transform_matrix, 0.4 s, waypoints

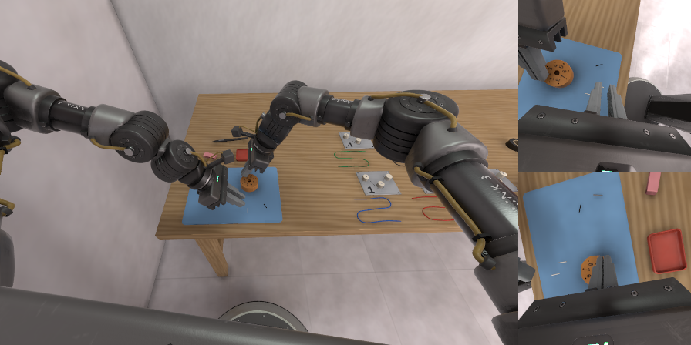R 549 106 846, -7 43 -90, 99 16 0, 1. L 424 99 875, 11 -60 -79, -99 -17 -1, 13. Camera 126 9 1361, 64 8 -77, 12 -99 0
right matrix: -0.150 0.986 -0.068 0.549 0.887 0.164 0.432 0.106 0.437 0.004 -0.899 0.846; gripper: 0.001
left matrix: 0.128 -0.986 0.107 0.424 -0.779 -0.167 -0.604 0.099 0.614 -0.006 -0.789 0.875; gripper: 0.013

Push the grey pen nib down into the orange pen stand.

right matrix: -0.146 0.986 -0.075 0.549 0.887 0.164 0.432 0.106 0.438 -0.003 -0.899 0.843; gripper: 0.014
